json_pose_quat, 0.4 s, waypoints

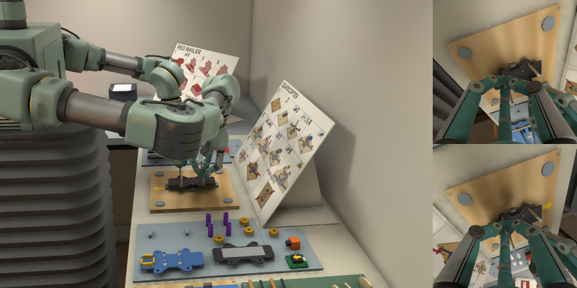R 471 -30 68, -15 16 -98, -66 72 22, 0, tips 0 -6 146, 6 4 146, -9 5 146. L 409 34 70, 13 -15 -98, 97 23 9, 0, tips 0 7 146, 7 -4 146, -7 -4 146. Base. Camera 364 -1097 572, 12 92 -37, 99 -12 2
{"right": {"position": [0.471, -0.030, 0.068], "rotation": [0.041, 0.364, -0.925, -0.101], "gripper": 0.000, "thumb": [0.000, -0.006, 0.146], "index": [0.006, 0.004, 0.146], "middle": [-0.009, 0.005, 0.146]}, "left": {"position": [0.409, 0.034, 0.070], "rotation": [0.097, 0.619, 0.779, -0.020], "gripper": 0.000, "thumb": [0.000, 0.007, 0.146], "index": [0.007, -0.004, 0.146], "middle": [-0.007, -0.004, 0.146]}, "base": [0.000, 0.000, 0.000]}

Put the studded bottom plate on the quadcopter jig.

{"right": {"position": [0.471, -0.030, 0.058], "rotation": [0.041, 0.363, -0.925, -0.101], "thumb": [-0.001, 0.002, 0.142], "index": [-0.007, 0.000, 0.138], "middle": [0.005, 0.000, 0.138]}, "left": {"position": [0.409, 0.034, 0.060], "rotation": [0.098, 0.620, 0.778, -0.020], "thumb": [0.000, -0.002, 0.141], "index": [-0.004, 0.003, 0.139], "middle": [0.005, 0.003, 0.138]}}
